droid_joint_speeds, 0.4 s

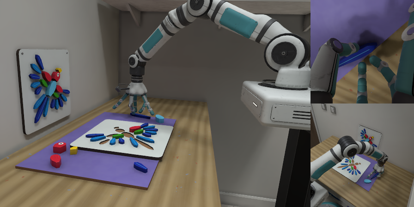R joints 28 55 76 0 49 76, 631 -300 37, 0 0 -100, -24 -97 0, 30, tips 0 -23 146, 109 -35 133, 13 19 146, -14 19 146, -110 -35 132. Torso joints 689. Base. Camera 335 817 350, 17 -96 -23, -98 -18 5

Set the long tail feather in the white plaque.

[0.00, 0.04, -0.01, 0.00, -0.03, 0.00, 0.81, 0.000, 0.000, 0.000, 0.000, 0.000, 0.000, 0.000, 0.000, 0.000, 0.000, 0.000, 0.000, 0.000, 0.000, 0.000, 0.000, 0.000, 0.000, 0.000]
